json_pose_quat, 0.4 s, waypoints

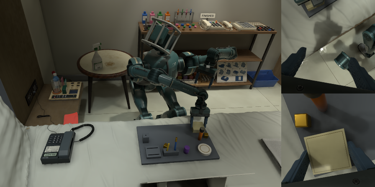R 553 56 624, 26 -7 -96, -31 -95 -1, 74. L 374 152 809, 14 -21 -97, -83 -56 0, 85. Base. Camera 1333 -616 1547, -76 27 -59, 31 95 4
{"right": {"position": [0.553, 0.056, 0.624], "rotation": [0.014, 0.978, -0.156, 0.135], "gripper": 0.074}, "left": {"position": [0.374, 0.152, 0.809], "rotation": [0.061, 0.877, -0.464, 0.112], "gripper": 0.085}, "base": [0.000, 0.000, 0.000]}

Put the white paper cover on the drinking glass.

{"right": {"position": [0.553, 0.055, 0.629], "gripper": 0.072}}
